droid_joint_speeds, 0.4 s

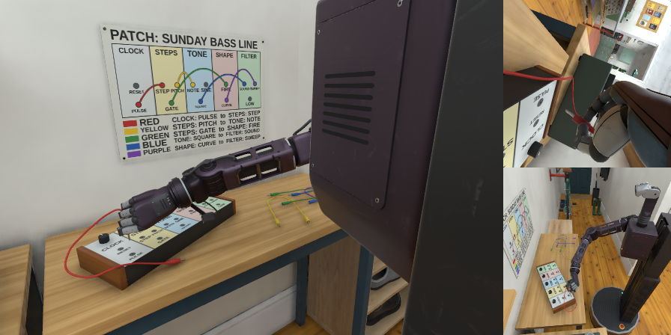R joints 69 -7 -102 73 -39 14 33, 404 334 110, 48 78 -41, -85 53 1, 0, tips 17 29 91, 16 46 92, 6 37 52, -9 36 47, -18 35 43. Torso joints 651. Base. Camera -157 222 378, 92 -26 -28, -28 -96 -2

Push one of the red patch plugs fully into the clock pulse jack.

[-0.13, -0.02, 0.01, -0.09, -0.11, -0.02, -0.18, 1.00, 0.000, 0.000, 0.000, 0.000, 0.000, 0.000, 0.000, 0.000, 0.000, 0.000, 0.000, 0.000, 0.000, 0.000, 0.000, 0.000, 0.000, 0.000, 0.000]
